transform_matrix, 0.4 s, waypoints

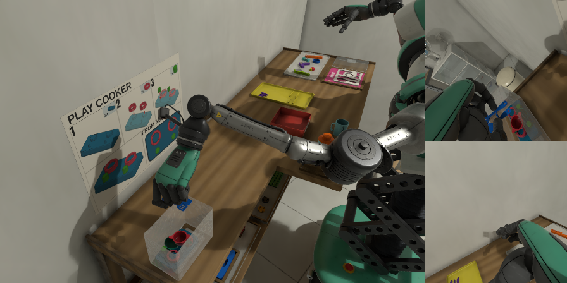R 430 -342 306, 60 48 -64, 69 -72 10, 96, tips 15 -12 123, 21 106 124, 4 106 125, -13 107 122, -28 104 102. L 547 669 142, -11 5 -99, -13 -99 -4, 7, tips 18 -31 107, 18 -61 108, 7 -45 65, -10 -43 57, -21 -41 52. Base. Camera 251 1022 650, 39 -70 -60, -87 -49 0
right matrix: 0.416 0.687 0.596 0.430 0.499 -0.720 0.482 -0.342 0.760 0.097 -0.642 0.306; gripper: 0.096; thumb: 0.015 -0.012 0.123; index: 0.021 0.106 0.124; middle: 0.004 0.106 0.125; ring: -0.013 0.107 0.122; little: -0.028 0.104 0.102
left matrix: 0.985 -0.132 -0.110 0.547 -0.126 -0.990 0.055 0.669 -0.116 -0.040 -0.992 0.142; gripper: 0.007; thumb: 0.018 -0.031 0.107; index: 0.018 -0.061 0.108; middle: 0.007 -0.045 0.065; ring: -0.010 -0.043 0.057; little: -0.021 -0.041 0.052
base: 0.000 0.000 0.000

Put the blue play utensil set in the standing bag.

right matrix: 0.415 0.688 0.595 0.430 0.499 -0.720 0.483 -0.342 0.761 0.096 -0.642 0.306
left matrix: 0.987 -0.059 -0.148 0.532 -0.059 -0.998 0.009 0.684 -0.148 -0.001 -0.989 0.126; gripper: 0.003; thumb: 0.017 -0.032 0.106; index: 0.019 -0.057 0.106; middle: 0.007 -0.044 0.066; ring: -0.010 -0.042 0.059; little: -0.021 -0.041 0.053
